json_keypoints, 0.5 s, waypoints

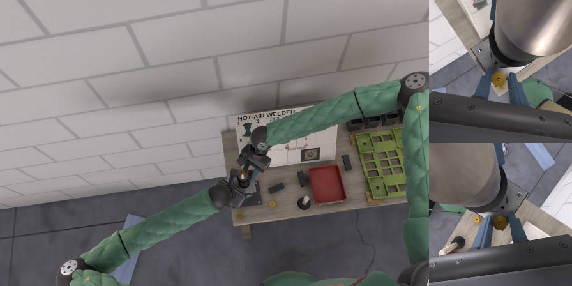R 627 5 211, -24 36 -90, 83 55 -1, 29. L 579 70 211, 23 -36 -90, -84 -54 0, 29. Camera 209 124 1621, 39 -2 -92, -32 -94 -11
{"right": {"points": [655.6, -37.9, 319.7, 606.3, -8.8, 211.4, 647.3, 18.2, 211.1]}, "left": {"points": [551.4, 113.9, 319.7, 558.8, 57.1, 211.5, 599.7, 83.5, 211.3]}}

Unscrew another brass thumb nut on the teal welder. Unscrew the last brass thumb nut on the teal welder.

{"right": {"points": [651.5, -46.4, 319.7, 602.9, -16.8, 211.3, 643.3, 9.7, 211.2]}, "left": {"points": [555.3, 122.0, 320.1, 562.7, 65.2, 211.9, 603.1, 91.4, 211.7]}}
